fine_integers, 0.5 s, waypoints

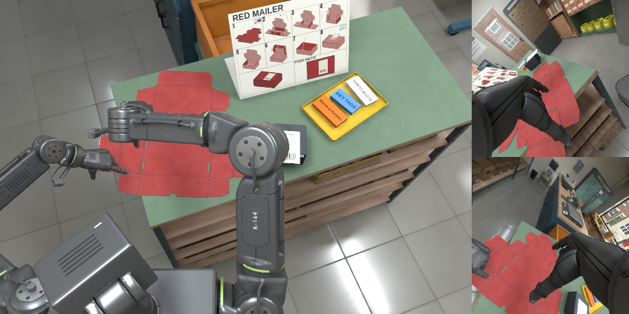R 512 74 323, 0 0 -100, 100 3 0, 60, tips 13 -10 103, 13 89 104, 5 36 63, -8 34 56, -18 33 50. L 477 194 105, 1 -10 -99, -13 99 -10, 60, tips 13 10 103, 13 -89 104, 5 -36 63, -8 -34 56, -18 -33 50. Base. Camera -29 -146 1246, 44 -3 -90, -1 -100 2
51166,7380,32269,21873,22491,8,6030,1273,-1037,10330,1305,8857,10401,539,3649,6273,-834,3358,5553,-1765,3319,4997,47653,19430,10536,-2002,31282,-1643,6029,1275,1036,10331,1303,-8863,10398,542,-3644,6269,-824,-3389,5554,-1797,-3292,5025,0,0,0

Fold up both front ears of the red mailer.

49074,-2021,23522,15156,27451,690,3625,1276,305,9768,1301,6678,9114,553,3703,6278,-805,3412,5550,-1825,3329,5040,48463,19330,7920,-2006,31289,-1630,3625,1278,-307,9769,1298,-6686,9112,535,-3642,6320,-875,-3357,5606,-1777,-3301,5021,2,12,1
